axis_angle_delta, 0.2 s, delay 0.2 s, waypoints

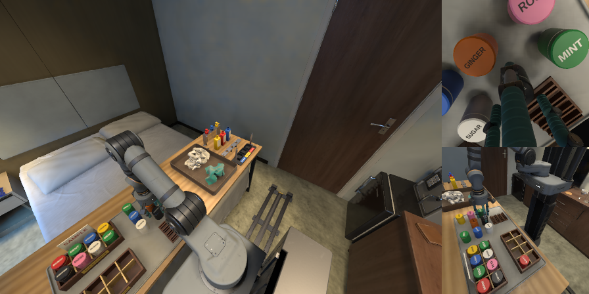R 541 1 80, 0 0 -100, -1 -100 0, 68. Base. Camera -8 101 910, 46 -61 -65, -79 -61 0

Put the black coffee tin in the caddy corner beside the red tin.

position: 0.0 0.0 -0.5; rotation: -0.02 -0.99 0.13 0.2; gripper: 2.1
base: 0.0 0.0 0.0
